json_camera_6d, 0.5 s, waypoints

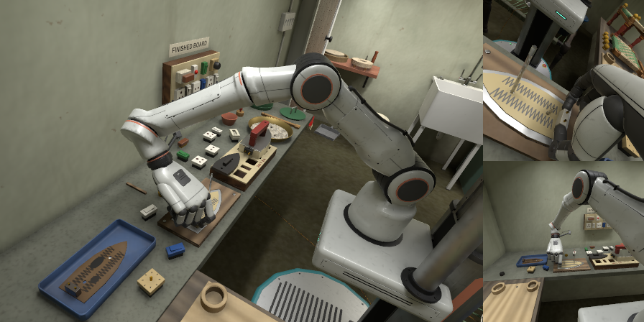R -152 173 814, -15 81 56, 87 38 -32, 16, tips 25 40 154, 26 90 157, 9 64 89, -14 61 79, -31 59 72. Camera 642, 17 -81 -56
{"arm": {"position": [-0.152, 0.173, 0.814], "rotation": [0.469, -0.443, 0.764, 0.870, 0.379, -0.315], "gripper": 0.016, "thumb": [0.025, 0.040, 0.154], "index": [0.026, 0.090, 0.157], "middle": [0.009, 0.064, 0.089], "ring": [-0.014, 0.061, 0.079], "little": [-0.031, 0.059, 0.072]}}

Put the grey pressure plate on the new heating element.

{"arm": {"position": [-0.140, 0.121, 0.778], "rotation": [0.470, -0.443, 0.763, 0.870, 0.379, -0.316], "gripper": 0.021, "thumb": [0.025, 0.037, 0.154], "index": [0.025, 0.095, 0.157], "middle": [0.009, 0.062, 0.096], "ring": [-0.014, 0.058, 0.083], "little": [-0.031, 0.059, 0.075]}}
